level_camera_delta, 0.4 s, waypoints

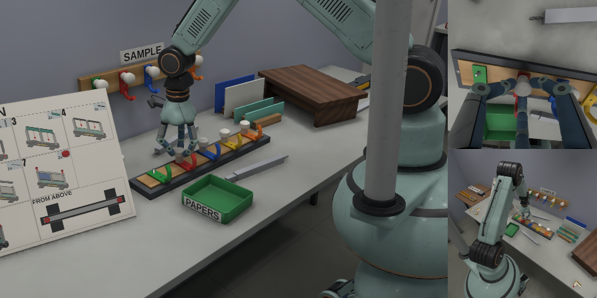R -99 594 1109, 1 100 0, 89 -1 45, 25, tips 0 -20 145, 19 11 146, -18 10 146. Base. Camera 662, 2 47 88, 100 -4 0

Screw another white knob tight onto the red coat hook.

R498497500499475500508t500497500i504502500m497502500 B500500500
